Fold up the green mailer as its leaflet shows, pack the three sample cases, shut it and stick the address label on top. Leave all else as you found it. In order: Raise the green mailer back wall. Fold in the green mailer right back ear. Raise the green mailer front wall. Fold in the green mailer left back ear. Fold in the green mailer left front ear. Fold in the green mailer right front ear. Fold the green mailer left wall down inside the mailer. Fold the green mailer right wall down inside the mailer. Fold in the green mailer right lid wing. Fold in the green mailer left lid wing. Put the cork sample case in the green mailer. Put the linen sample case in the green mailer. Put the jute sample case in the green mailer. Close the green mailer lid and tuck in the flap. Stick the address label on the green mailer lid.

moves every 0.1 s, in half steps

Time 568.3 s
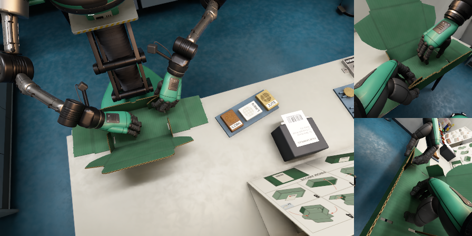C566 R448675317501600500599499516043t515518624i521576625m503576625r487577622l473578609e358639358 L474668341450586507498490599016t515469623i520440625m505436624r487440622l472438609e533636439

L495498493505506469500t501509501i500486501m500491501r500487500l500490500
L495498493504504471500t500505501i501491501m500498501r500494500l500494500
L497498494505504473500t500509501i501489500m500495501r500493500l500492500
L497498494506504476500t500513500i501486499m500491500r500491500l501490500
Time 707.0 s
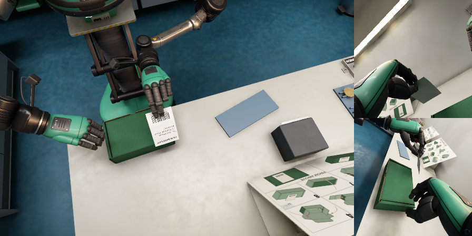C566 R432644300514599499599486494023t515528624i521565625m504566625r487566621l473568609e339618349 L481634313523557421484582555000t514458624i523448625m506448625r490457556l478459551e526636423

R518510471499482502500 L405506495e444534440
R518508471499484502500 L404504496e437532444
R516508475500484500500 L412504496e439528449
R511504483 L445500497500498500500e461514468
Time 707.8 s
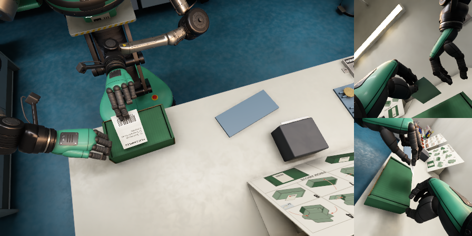C566 R437647293514599502599486509023t515528624i521565625m504566625r487566621l473568609e351617346 L456636312525557422483582555000t514458624i523448625m506448625r490457556l478459551e511644409

Lt500486495m500509495
R498500499
L500498500
hold
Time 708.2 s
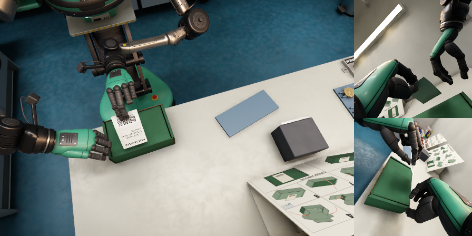C566 R437647292514599502599486509023t515528624i521565625m504566625r487566621l473568609e351617346 L456635312525557422483582555000t514459624i523448625m507448625r490457556l478459551e511644409

hold
hold
L494514503
L490528506500502500500
L491536509
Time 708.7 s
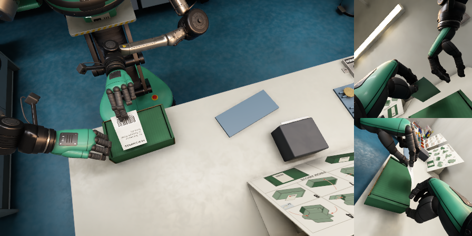C566 R437647292514599502599486509023t515528624i521565625m504566625r487566621l473568609e351617346 L455638312524557422484582555000t514459624i523448625m507448625r490457556l478459551e511645410

L494538511
L494538515
L493538521
L491540525e500510516
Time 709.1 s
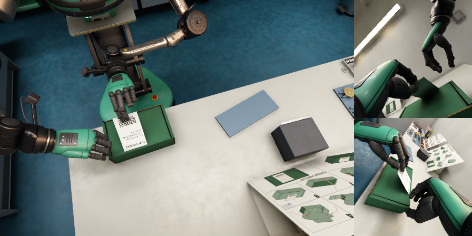C566 R437647292514599502599486509023t515528624i521565625m504566625r487566621l473568609e351617346 L454646315524557421484582555000t514459624i523448625m507448625r490457556l478459551e510648413

L492540523e501510514
L494542520e499510515
L497542514e497512514
L498526508
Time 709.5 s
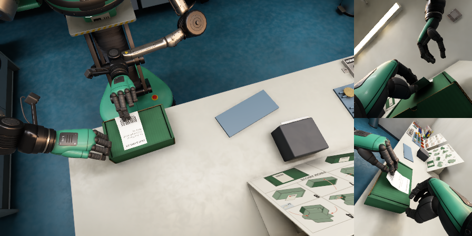C566 R437647292514599501599486509023t515528624i521565625m504566625r487566621l473568609e351617346 L452655320524557421484582555000t514459624i523448625m507448625r490457556l478459551e510650417

hold
hold
Li499506497m498509495
R504500505499498502500
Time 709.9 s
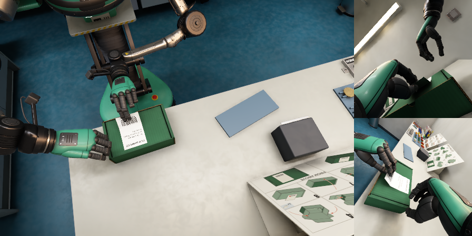C566 R437647292514599502599486509023t515528624i521565625m504566625r487566621l473568609e351617346 L452657320524557422484582555000t514459624i523448625m507448625r490457556l478459551e510651417

R535504519497488510500
R570510535495478518500
R586514542496476520500
R579518538498482517500
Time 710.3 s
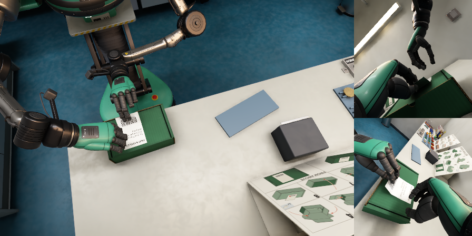C566 R448649298504600501598496522023t515528624i521565625m504566625r487566621l473568609e363615344 L452656320524557422484582555000t514459624i523448625m507448625r490457556l478459551e510651417

R565522528498490508500
R547526518
R528528511
R515526506e508504502
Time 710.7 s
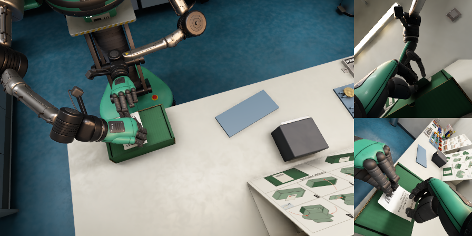C566 R458654302500600500597500526023t515528624i521565625m504566625r487566621l473568609e372615345 L452656320524557422484582555000t514459624i523448625m507448625r490457556l478459551e510651417

R506526501
R504522502 Lt501489496i500505498m499507496
R502514501 L500498500t500496499i500502500m500502499
L501496498t500501500i500499500m500499500
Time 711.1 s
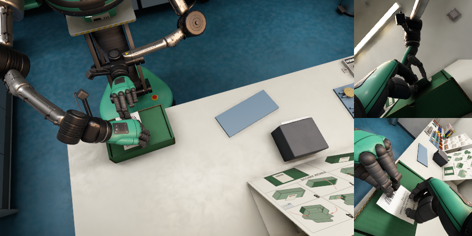C566 R460658303500600500597500526024t514527625i521565625m504566625r487566621l473568609e373616345 L452656320524557422484582555000t514459624i524447625m507448625r490457556l478459551e510650417

R500508500 L501494498t500501500i499499500m500499500
Rt501502500 L502494496t500502500i500498500m500498500
Rm500500501 L502494496t500502500i500497500m500497500
Ri500501501 L502494496t500506500i500494500m500493500r500501501l500501501
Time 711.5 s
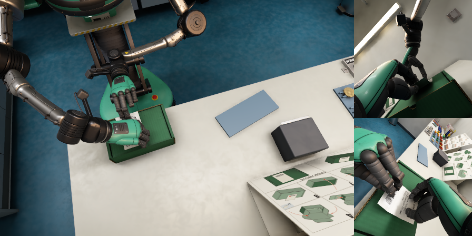C566 R460658303500600500597500526024t515527625i521565625m504566625r487566621l473568609e373616345 L452655320524557422484582555001t514461624i523445625m507446625r490457556l478459551e510650417

L501494498t500513500i500489500m500489500r500501502
Rt501503499 L501494498t500513499i500491500r500501505l501502505
Ri500501500 Lt500511499r500501504l501501504
Lt501506499r500501506
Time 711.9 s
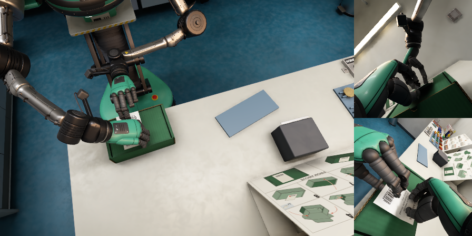C566 R460658303501600500597499526020t515529624i521564625m504564625r487566621l473568609e373616345 L453654319524557422484582555024t514474624i523435625m507435625r490459560l479461555e510650416

Rm500502501 Lr500501505l500500504
L498498504t501501500r500501505
Rt500499500i499502500 L497498505t501499501m499500500r500500502l500500503
Rm500503501 Lr500500501
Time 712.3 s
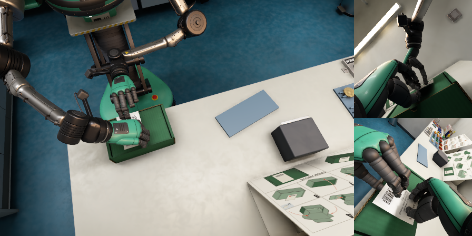C566 R460658303501600500597499526020t515530624i521564625m504564625r487566621l473568609e373616345 L453654319524557421484582555027t515477624i523435625m507435625r490460566l478461558e510650416

Ri499503500 L497498505t501498501
Rt499498501 Lt501497500
Ri500502501m500504502 L498500504t501497500
Lt500497500
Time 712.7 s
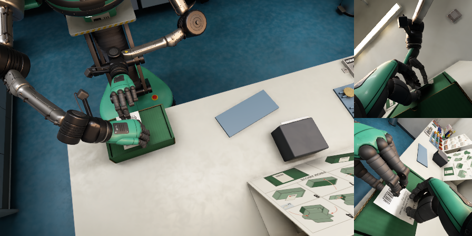C566 R460658303501600500597499526020t515530624i520566625m504565625r487566621l473568609e373616345 L452654320524557421484582555024t516474624i523435625m506435625r490460566l478461559e510650417

Rt499497501i501501501 L499500502
hold
Rm500504501
Rt500497500
hold
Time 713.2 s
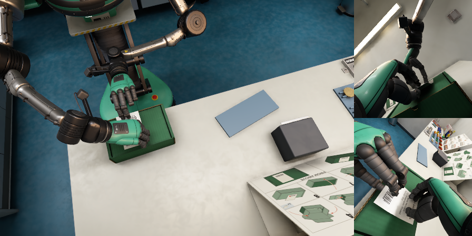C566 R460658303501600500597499526023t515528624i521566626m504566625r487566621l473568609e373616345 L452654321524557422484582555022t516472625i523435625m506435625r490460566l478461559e510650417

hold
Rm499503501
hold
Rt499500500 L497500510
Rm500502501 L492500528
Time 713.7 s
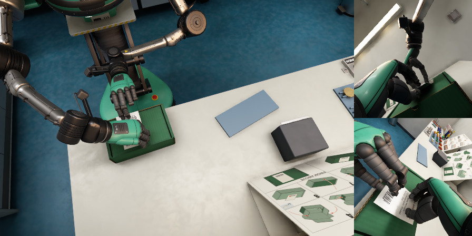C566 R460658303501600500597499526025t515526624i521566626m504567625r487566621l473568609e373616345 L452654321524557421484582555022t516472625i523435625m506435625r490460566l478461559e510650417

Rt500501500 L498500533504500502500
Ri500501500 L515500526507500504500
Rm500501501 L546496507516500504500e538476518
Rt500501500 L582494487526498507500e556458519
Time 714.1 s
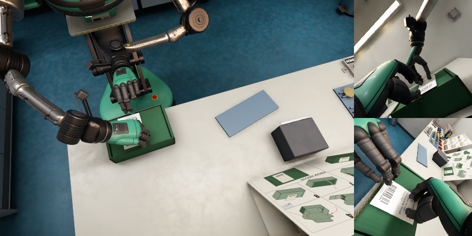C566 R460658303501600500597499526025t515527624i521566625m504567625r487566621l473568609e373616345 L455654327523562425482578560022t516472625i523435625m506435625r490460566l478461559e514649421

Rt500502500 L593494479529498509500e557452521
L581500480527500510500e546460520
Ri501500500m500501501 L556506485520500506500e528472515
L532516492e514488512
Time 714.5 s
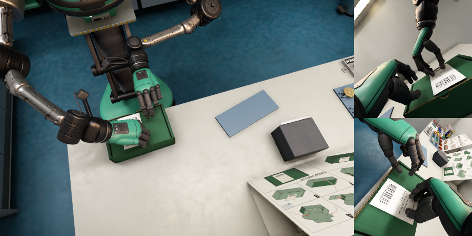C566 R460658303501600500597499526024t515527625i521566625m504566625r487566621l473568609e373616345 L472655323519576438478565573022t516472625i523435625m506435625r490460566l478461559e524641425

Rt500502500m500500501 L514522496
Rt500502500i499500500 L505530498
R494508494 L501522498
R485508485 L501518498
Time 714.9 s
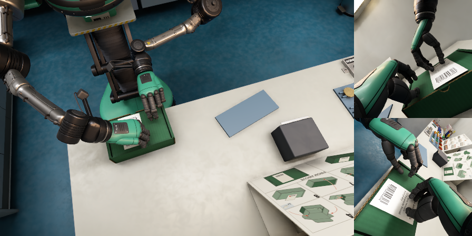C566 R460658303501600500597499526023t515529625i521566625m504567626r487566621l473568609e373616345 L473658323519576438478565573017t516466623i523435625m506435625r490460566l478461559e524641427

R479508493 Lt499507501
R477510517t500499500m501499501 Lt498510502
R478510541 Lt498512503
R479512552 Lt498513503
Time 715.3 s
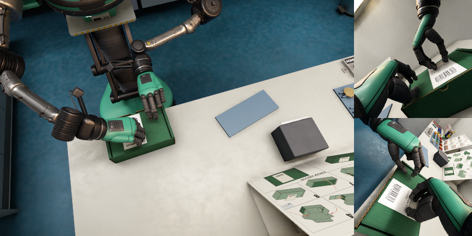C566 R457658304501600499597499526022t515529625i521566625m504565626r487566621l473568609e367618345 L473659323519576438478565573015t515465622i523435625m506435625r490460566l478461559e524641427

R481512556i501499500m500501500 Lt499515503
R482512554t500499500 Lt499516503
R495510543i500499500 Lt499517503
R514510525t501499500m500502501 Lt499518503
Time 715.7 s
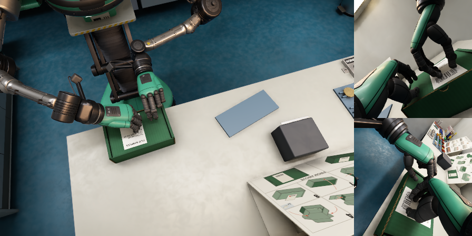C566 R453658316501600499597499526022t514528624i521565625m504564625r487566621l473568609e358621346 L473658323519576438478565573016t515466623i523435625m506435625r490460566l478461559e524641427

R524508502m500503501 Lt499519503
R525508475t502501499e534488496 Lt499520503
R521506452t501502499 Lt499521503
R518506441m499504501 Lt499522503
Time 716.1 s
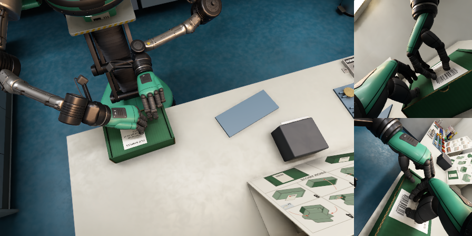C566 R458658313500600500597500526022t516528624i521564625m505565625r487566621l473568609e365619345 L473658323519576438478565573017t516467623i523435625m506435625r490460566l478461559e524641426

R517506439i500502500 Lt498523503
R517504439t499500500 Lt498524503
R514506453t499500501m499503502 Lt498524502
R507506474i500501501 Lt498525502
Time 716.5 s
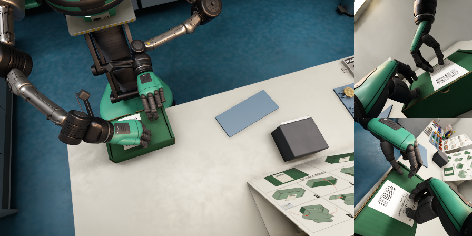C566 R462658302501600500596499526023t515528624i521565625m504565625r487566621l473568609e376616346 L473658323519576438478565573018t516468624i523435625m506435625r490460566l478461559e524641426

Rm500502501 Lt498525502
Rt500507498i500496499m500499500 Lt498526502
Rt500511497i500495498m500497499 Lt498527502
R497498496t500506499i500497499m500498500 L500504500
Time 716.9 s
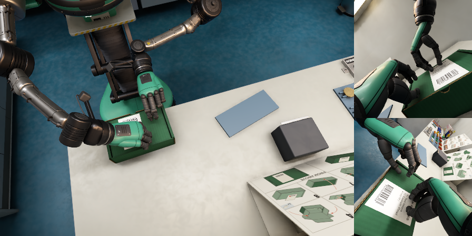C566 R462658301501600500596499526015t516534623i521563624m504565624r487566621l473568609e377615346 L473658323519576438478565572019t516469624i523435625m506435625r490460566l478461559e524641426

R497478496t499494501i500503501m500501501 L500484500t498528502
R488462498500504500500t499486502i500509501m500508501r500505500l500505500 L502468501t497526501
R474460502500508500500t500483501i500514501m500513500r500511500l500511500 L504460505
R453468502499514497500t500487500i500512500m500511500r500511500l500511500 L511458508502500501500t499514498i500493501m500493500
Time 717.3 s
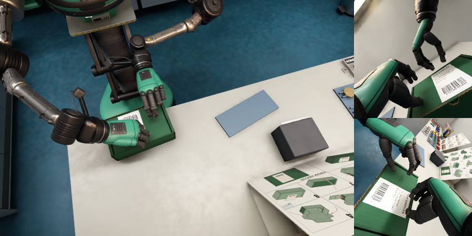C566 R460653301500600500597500524027t515526624i521568625m504569625r487569621l473571610e373614345 L474653323519577439478564573042t514492626i523435625m506435625r490460566l478461559e525640426

R436472504500520496500t500492500 L519462510506502501500t501497499i500488501m500488500e522470505
R425476505502522496500e402502500 L527470512510504503500t502489499
R425476505502524496500 L534476516512504504500t502487500
R426476503502524496500 L541480520514504503500
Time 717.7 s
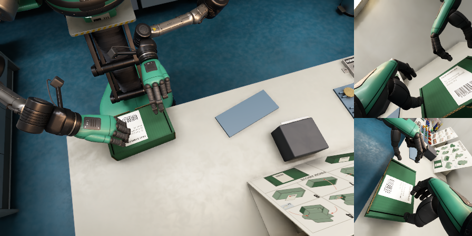C566 R445646302503600499600497508047t515516624i521578625m504577625r487578621l473580609e353615345 L480645325516581443478559578050t515488624i523423626m506423625r490460566l478461559e530633429

R426476503500524496500 L543480521514506503500
R425474505500522496500 L541480520514506503500
R425476505503522495500 L541482520513504505500
R426476503503524495500 L541482520513504505500
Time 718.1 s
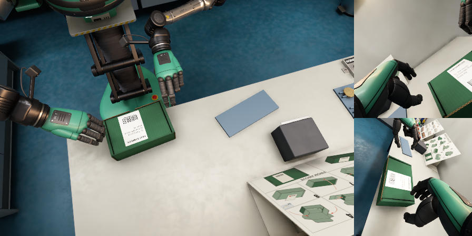C566 R429641303507600498599493491047t515516624i521578625m504577625r487578621l473580609e335615350 L488642330512586451480550584047t515484625i523423626m506423625r490460566l478461559e536625436

R426476503502524496500 L541482520514504503500
R442482503501518498500 L532486517511504501500
R471490503 L516492509
hold
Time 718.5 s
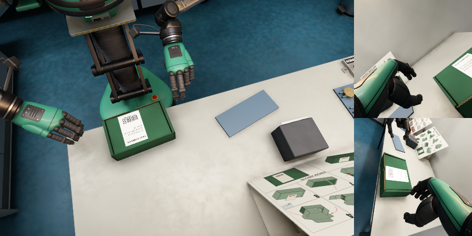C566 R417637303509600498597491478047t515516624i521578625m504577625r487578621l473580609e324613355 L495639333510590457481544588047t515484625i523423626m506423625r490460566l478461559e539618442

hold
R501502498500500500500
hold
hold
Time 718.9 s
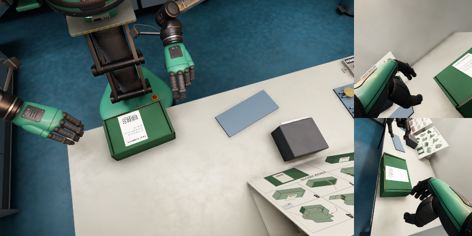C566 R417637303508600498597491478047t515516624i521578625m504577625r487578621l473580609e324613355 L495639333510590457481544588047t515484625i523423626m506423625r490460566l478461559e539618442

hold
hold
L500502500
L499502502
hold
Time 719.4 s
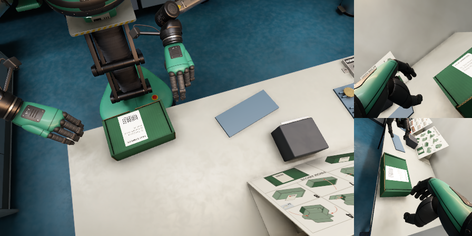C566 R417637303508600498597491478047t515516624i521578625m504577625r487578621l473580609e324613355 L495639333510590457481544588047t515484625i523423626m506423625r490460566l478461559e539619442

hold
hold
hold
hold
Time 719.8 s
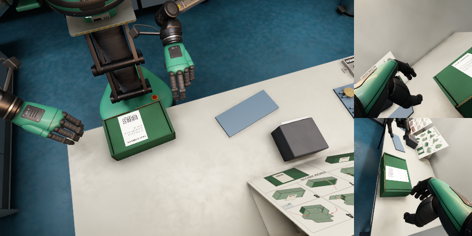C566 R417637303508600498597491478047t515516624i521578625m504577625r487578621l473580609e324613355 L495639333510590457481544588047t515484625i523423626m506423625r490460566l478461559e539619442

hold
hold
hold
hold
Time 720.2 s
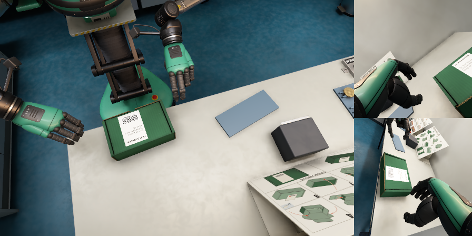C566 R417637303508600498597491478047t515516624i521578625m504577625r487578621l473580609e325613355 L495639333510590457481544588047t515484625i523423626m506423625r490460566l478461559e539619442

done
